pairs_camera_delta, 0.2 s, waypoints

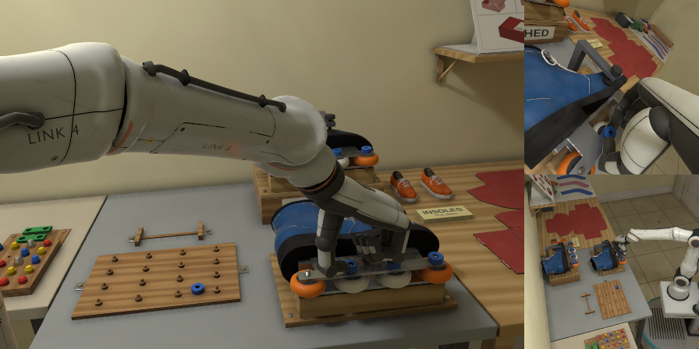R 156 156 718, 5 92 39, 92 -19 35, 17, tips 22 38 155, 25 90 156, 9 62 105, -14 57 94, -30 56 84. Base. Camera 516, -5 -92 -38

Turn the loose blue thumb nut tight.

position x=-19 y=-2 z=+9 rotation rx=-0.1 ry=+0.2 rz=-0.2 grip=-5 thumb thumb_x=+3 thumb_y=+6 thumb_z=-1 index index_x=+0 index_y=+0 index_z=+0 middle middle_x=+0 middle_y=+0 middle_z=-1 ring ring_x=+0 ring_y=+0 ring_z=+0 little little_x=+0 little_y=+0 little_z=-1 | base forward=+0 left=+0 turn_left=+0.0
